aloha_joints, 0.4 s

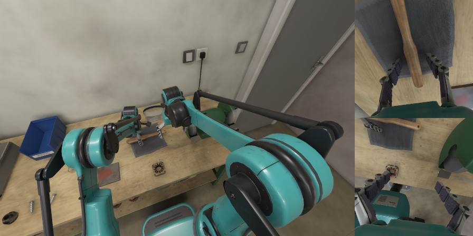R joints -4 6 118 0 90 4, 456 -147 219, 0 0 -100, 0 -100 0, 116. L joints -14 47 134 0 90 -76, 611 36 34, 0 0 -100, -100 0 0, 66. Torso joints 213. Camera 49 -27 837, 61 -22 -76, -33 -94 0
[-0.242, 0.826, 2.342, -0.003, 1.564, -1.331, 0.57, -0.074, 0.102, 2.065, 0.000, 1.570, 0.073, 1.00, 0.213]

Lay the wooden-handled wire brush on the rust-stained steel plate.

[-0.242, 0.826, 2.341, -0.003, 1.565, -1.331, 0.23, -0.074, 0.102, 2.065, 0.000, 1.570, 0.073, 1.00, 0.213]
